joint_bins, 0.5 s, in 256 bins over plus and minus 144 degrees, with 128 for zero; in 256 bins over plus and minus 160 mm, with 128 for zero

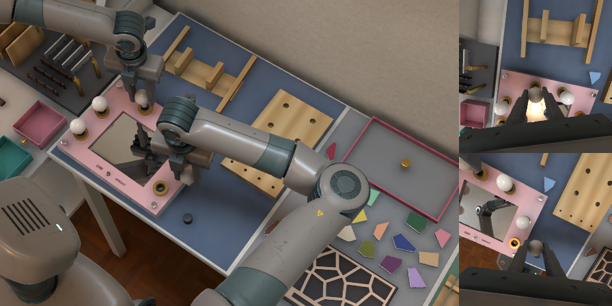R joints 84 16 -82 118 87 -98 89, 462 6 878, 1 0 -100, 21 -98 0, 37. L joints 113 37 -124 106 103 -67 76, 591 223 865, 0 1 -100, 26 -96 -1, 37. Torso joints 615. Base. Camera -43 -431 2226, 40 25 -88, 51 -86 -2

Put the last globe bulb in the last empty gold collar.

127 122 127 127 127 128 131 65 128 128 128 128 128 128 128 66 128 128 128 128
